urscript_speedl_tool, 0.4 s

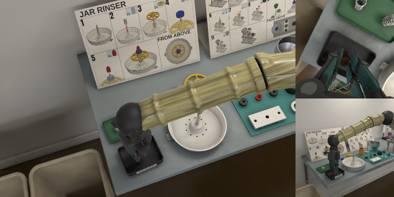R -61 918 341, 0 100 1, 82 0 58, 19. Camera 975, -3 86 50, 100 3 0

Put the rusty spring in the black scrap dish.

speedl(in_tool([0.000, 0.000, 0.016, 0.00, 0.00, 0.00]), a=5)
rq_move(224)
